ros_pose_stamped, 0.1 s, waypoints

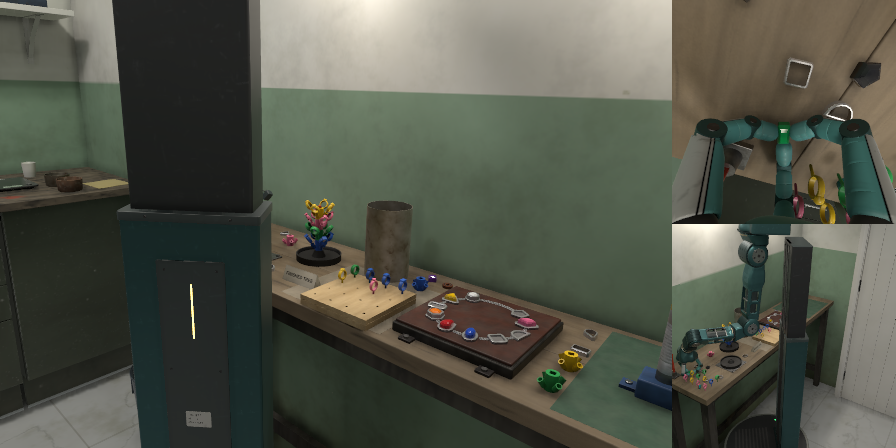R 398 66 848, 0 0 -100, -71 71 0, 14, tips 0 -16 136, 14 8 136, -12 7 136. Base. Camera -918 -278 1254, 96 5 -27, 6 -100 3
pose: {position: {x: 0.3979, y: 0.0658, z: 0.8481}, orientation: {x: -0.382, y: 0.924, z: -0.001, w: 0.001}}
gripper: {position: 0.0138}
thumb: {thumb_x: 0.0000, thumb_y: -0.0160, thumb_z: 0.1360}
index: {index_x: 0.0136, index_y: 0.0078, index_z: 0.1360}
middle: {middle_x: -0.0120, middle_y: 0.0069, middle_z: 0.1359}
base: {forward: 0.0000, left: 0.0000, turn_left: 0.000}

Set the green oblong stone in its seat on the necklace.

pose: {position: {x: 0.3891, y: 0.0453, z: 0.8981}, orientation: {x: -0.318, y: 0.948, z: -0.005, w: 0.002}}
gripper: {position: 0.0000}
thumb: {thumb_x: 0.0000, thumb_y: -0.0133, thumb_z: 0.1344}
index: {index_x: 0.0111, index_y: 0.0061, index_z: 0.1345}
middle: {middle_x: -0.0098, middle_y: 0.0064, middle_z: 0.1345}
base: {forward: -0.0006, left: 0.0000, turn_left: 0.000}
